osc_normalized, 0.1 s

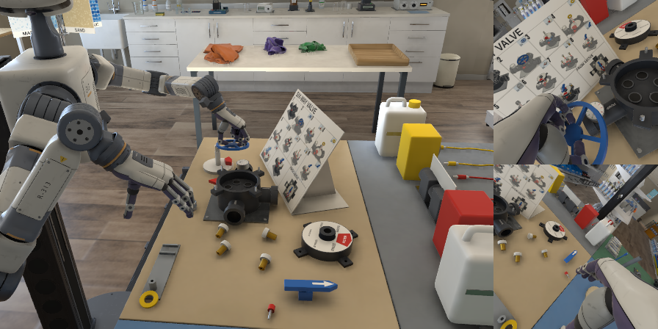R 301 -454 1101, 0 0 -100, 100 0 0, 96, tips 15 -12 123, 21 106 124, 4 106 125, -13 107 122, -28 104 102. L 537 116 944, -10 -11 -99, -95 29 6, 18, tips 17 -24 107, 18 -68 108, 6 -46 63, -10 -43 56, -22 -42 51. Base. Camera 358 -1137 1552, 16 87 -47, 98 -19 -2

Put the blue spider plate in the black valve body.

[0.000, 0.000, 0.000, 0.000, 0.000, 0.000, -1.00, 0.000, 0.000, 0.000, 0.000, 0.000, 0.000, 0.000, 0.000, 0.000, 0.000, 0.000, 0.000, 0.000, 0.000, 0.000, -0.012, -0.173, -0.002, 0.031, -0.019, -0.080, 0.94, 0.000, 0.000, 0.000, 0.000, 0.000, 0.000, 0.000, 0.000, 0.000, 0.000, 0.000, 0.000, 0.000, 0.000, 0.000, 0.000, 0.000, 0.000]
